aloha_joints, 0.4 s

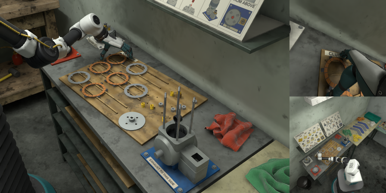R joints 19 31 65 -5 -70 68, 458 -578 25, 0 0 -100, 29 -96 0, 96, tips 15 -23 117, 21 117 117, 4 117 119, -13 118 115, -27 112 97. Torso joints 449. Base. Camera -799 -758 759, 79 2 -61, 3 -100 0
[0.331, 0.533, 1.131, -0.088, -1.225, 1.178, 1.00, 0.015, -0.023, 0.117, 0.021, 0.117, 0.117, 0.004, 0.117, 0.119, -0.013, 0.118, 0.115, -0.027, 0.112, 0.097, 0.449, 0.000, 0.000, 0.000]

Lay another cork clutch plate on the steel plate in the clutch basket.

[0.334, 0.526, 1.112, -0.096, -1.208, 1.183, 1.00, 0.015, -0.022, 0.118, 0.021, 0.115, 0.119, 0.004, 0.115, 0.121, -0.013, 0.115, 0.117, -0.028, 0.111, 0.097, 0.449, 0.000, 0.000, 0.000]
